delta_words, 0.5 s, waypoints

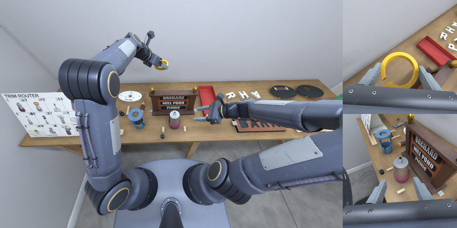R 142 511 338, -73 62 29, 37 0 93, 60. L -62 398 620, 48 72 51, 73 1 -69, 82. Base. Head -3 56. Camera 728, 0 83 55, 100 0 0

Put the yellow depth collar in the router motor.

R right 0 tipaway 0 L right 57 down 18 near 103 ccw 8 close 10 B500500500
